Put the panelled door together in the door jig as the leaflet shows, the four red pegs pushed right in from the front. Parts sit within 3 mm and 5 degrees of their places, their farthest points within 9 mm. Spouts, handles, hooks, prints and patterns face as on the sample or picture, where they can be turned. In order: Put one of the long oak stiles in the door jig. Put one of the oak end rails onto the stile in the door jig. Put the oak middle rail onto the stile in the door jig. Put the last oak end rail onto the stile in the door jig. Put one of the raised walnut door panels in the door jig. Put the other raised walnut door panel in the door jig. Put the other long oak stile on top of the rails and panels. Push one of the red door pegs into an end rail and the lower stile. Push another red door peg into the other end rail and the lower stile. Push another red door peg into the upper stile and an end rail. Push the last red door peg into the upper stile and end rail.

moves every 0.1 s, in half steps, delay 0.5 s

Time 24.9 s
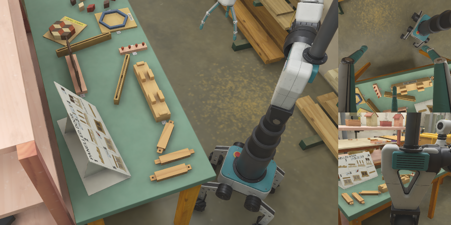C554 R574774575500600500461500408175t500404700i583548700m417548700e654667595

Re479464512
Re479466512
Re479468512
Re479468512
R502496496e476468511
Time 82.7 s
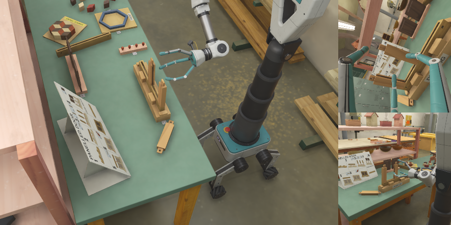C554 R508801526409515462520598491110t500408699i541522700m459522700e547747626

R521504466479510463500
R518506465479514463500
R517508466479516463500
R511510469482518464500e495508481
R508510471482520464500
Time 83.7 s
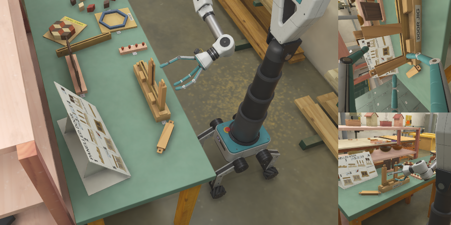C554 R519805510422550461563563454110t500408699i541523700m460523700e548752621

R505516473483524465500
R503514472484524464500
R502514470486526466500
R500512467487528467500
R498514466490530467500e496510462
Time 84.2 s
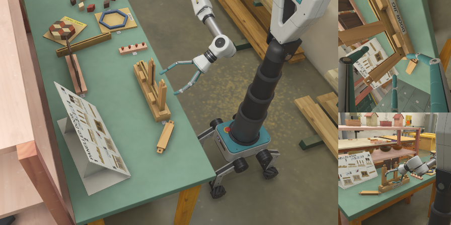C554 R520809504432565466567537436110t500408699i541523700m460523700e547755615

R496512462492530468500
R493512462494532469500
R492512461498534471500
R492512458499534473500
R491512456501536472500
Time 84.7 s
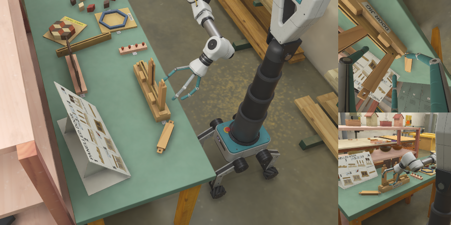C554 R521814499445578470560512421110t500408699i541523700m460523700e548758609

R490512455501536472500
R490512455502538473500
R488512456502538473500
R488514456502538473500
R487514457502538473500
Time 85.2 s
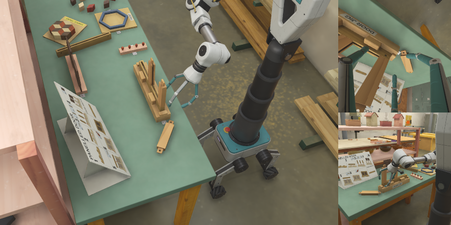C554 R520818491457588478539496408110t500408699i541523700m460523700e547761597

R488514456502538473500
R487512457502538473500
R487514457502536473500
R488516459502536473500
R490522462501530479500
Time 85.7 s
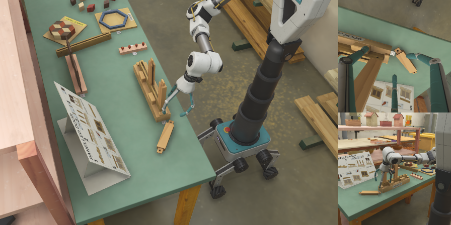C554 R518821482472595489511492401110t500408699i541523700m460523700e548763580

R492528468502524483500
R494534477500514490500
R496534482499508496500
R498524491
hold
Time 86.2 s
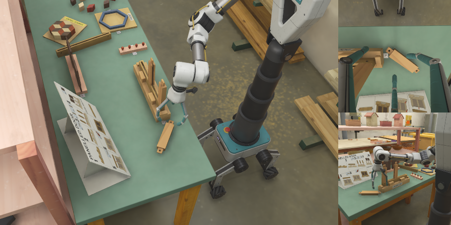C554 R516825474491599496481494402110t500408699i541523700m460523700e550762563

hold
hold
R502506499
R500516497
R498526494
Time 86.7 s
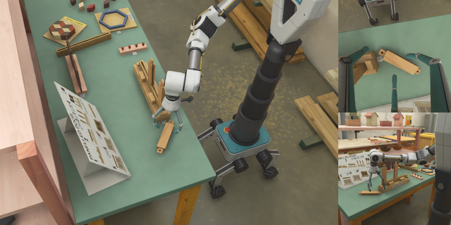C554 R515832469499600497470497405110t500408699i541523700m460523700e551761555

R497532492
R498534491500500500500
R498532491
R499528493
R499522493
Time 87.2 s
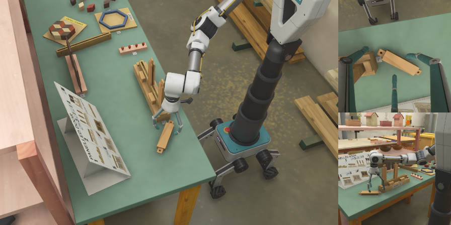C554 R514835468498600497470497405110t500408699i541523700m460523700e552761555

R501516494500500500500
R502512496
hold
hold
hold
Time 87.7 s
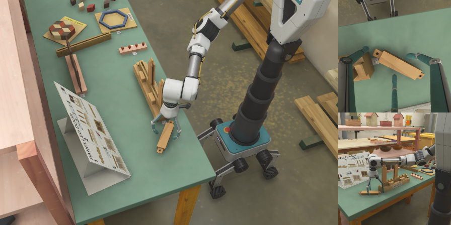C554 R514842467499600497470497405110t500408699i541523700m460523700e553761552

hold
Ri488493500m512494500
Ri489494501m511494501
Ri489494501m510494501
Ri489494500m510494500
Ri488494500m511494500
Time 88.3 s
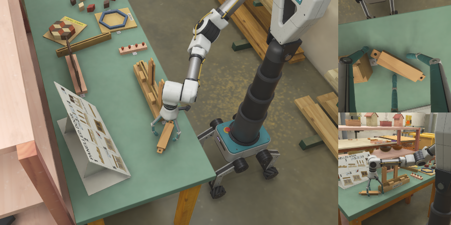C554 R513844466499600497470497405110t500408699i541523700m460523700e554761550

Ri488493499m511494499
Ri488494498m511494499
Ri486494497m513494498
Ri487497498m512497499
hold
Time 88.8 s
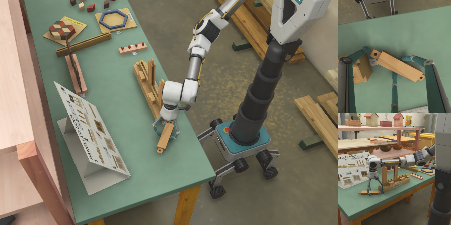C554 R513844466499600497470497405087t500408699i525514701m474515700e554761550

hold
Rm512498498
hold
hold
R503490500
R503478500
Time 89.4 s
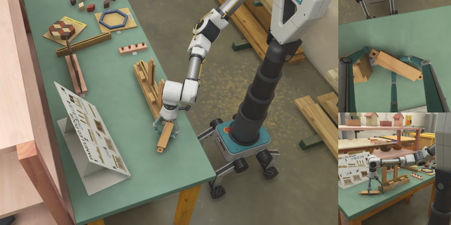C554 R513844466498600497470497405083t500408699i523510702m476511702e554761551

R504460499500498500500
R508444501500494503500e482490516
R517438505502488509500
R523438507501482514500
R536440510502474519500
R543444512503468523500
R548446516504464525500
R546448520503464526500
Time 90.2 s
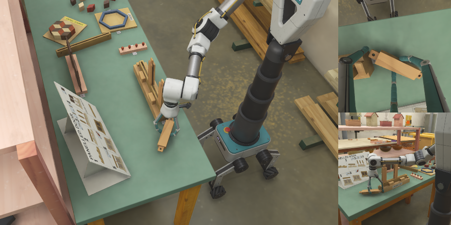C554 R514838466498600497471497404082t500408699i523510702m476511702e553761552

R544450527503462526500
R538456536504462528500
R533462548505462526500
R526468559507462528500
R517474570508462527500
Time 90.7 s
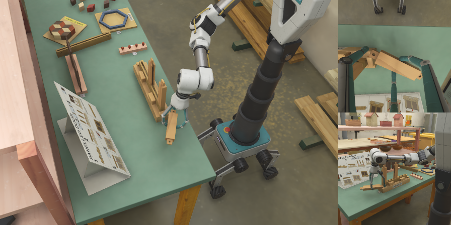C554 R520826469484599497491495401082t500408699i523510702m476511702e551762560

R510480581508462527500
R503486594508464527500
R497490606508464527500e482472623
R492496616510464525500e485462636
R488498621510462525500
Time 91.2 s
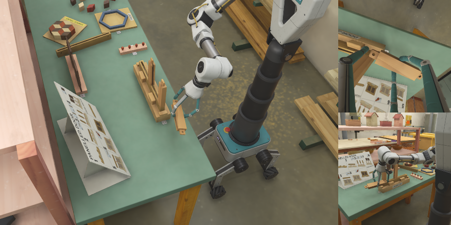C554 R526817477466594492520499402082t500408699i523510702m476511702e548762573

R486500625511462527500
R485500624511464527500
R484498619511466527500
R482498610514466527500
R481496602515468529500
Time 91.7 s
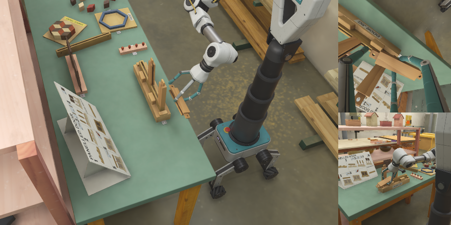C554 R525813497451586486545511411082t500408699i523510702m476511702e544758597

R479492593516470530500e529438599
R476488583518474532500
R474486571519476534500
R470484559519480534500
R468482550520482535500
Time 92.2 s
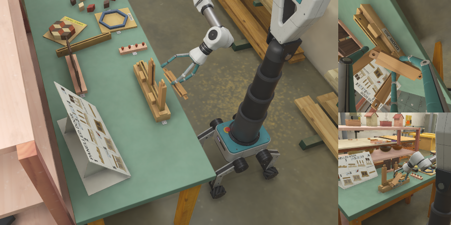C554 R520813523440576477563529428082t500408699i523510702m476511702e548746627

R467478542521484537500
R467478536521484540500
R466476532522486541500
R466476532524486540500
R465476530524488540500
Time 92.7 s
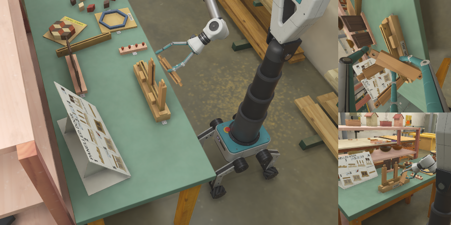C554 R513810541428564473566553447082t500408699i523510702m476511702e553736644

R463476531522488538500
R462476532521488540500e501480512
R462476532524486540500
R462476532524486540500
R463478531522486538500
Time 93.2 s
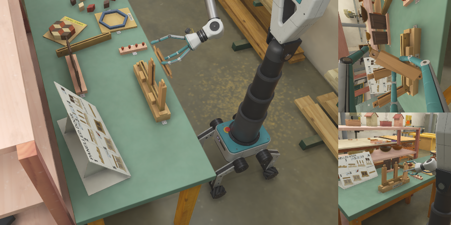C554 R505805549415546473553577465082t500408699i523510702m476511702e556733648

R463478531522488538500
R462478530521488537500
R458486521518490532500
R456496512513492523500
R459504499508494514500
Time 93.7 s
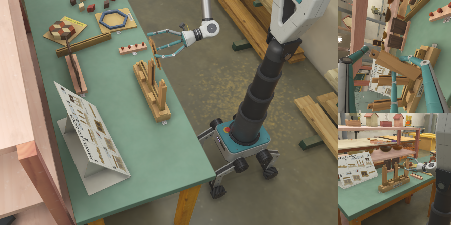C554 R496799556408524470530594484082t500408699i523510702m476511702e556730650

R465508492
R478506492
hold
hold
R503498498
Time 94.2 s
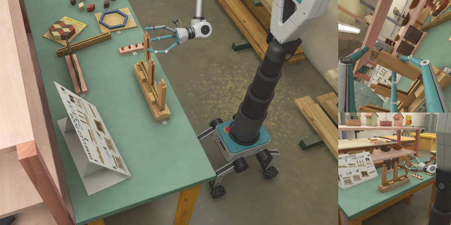C554 R486794562407505465506600499082t500408699i523510702m476511702e556729651

hold
hold
R504502499498498501500
R504508499497496500500
R503514500497494500500
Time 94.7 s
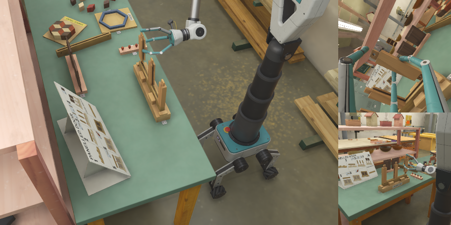C554 R481796561407504463503600501082t500408699i523510702m476511702e555730649

R503516500497494500500
R503514500
R503512500500498497500
R503508498502500493500
R503508498504500489500
R503508498504500489500
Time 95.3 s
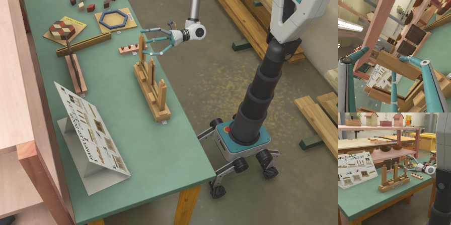C554 R481798561408503462504600500082t500408699i523510702m476511702e555730649

R503506500504500492500
hold
R502500499502500496500
R502500499
hold
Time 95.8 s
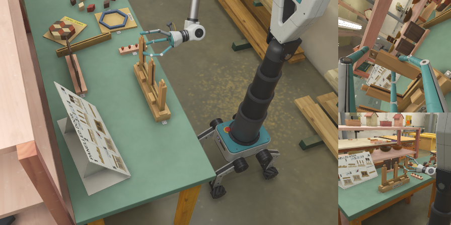C554 R481800560409506460506600500081t500408699i523508702m476509702e555730649

hold
R503504500
R503508500e493500495
R504518499
R503524498
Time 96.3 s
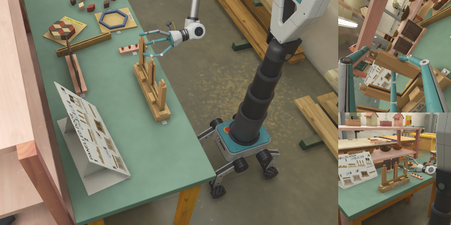C554 R481801560409510460510599502081t500408699i523508702m476509702e555729650

R503530498
R503528500502500499500
R503524500
R503518500
Rt500503501
Rt500508503
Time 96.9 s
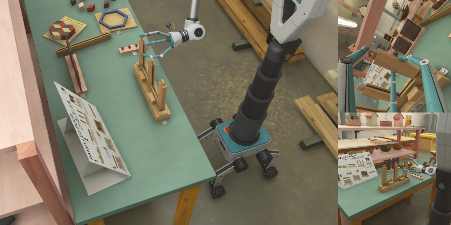C554 R481804561409510460511599502081t500408699i523507702m476508702e554730648

R503506498t500513504m512502498
Rt500517505
Rt500519505
Rt500520505
Ri513507501m487507501
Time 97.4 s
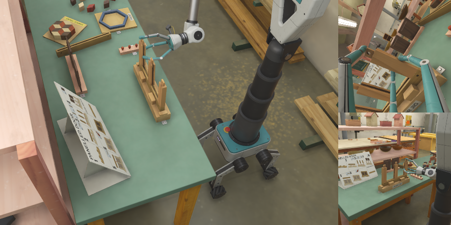C554 R481808561409510460510599502084t500403698i523507702m476507702e554732647

Rt500520505i514507501m486507501
Ri515507501m484506501
Rt500519505i512506500m487506500
Ri509505499m493504499
Ri505503499m498502499
Ri501501500
Ri499500500m502500500
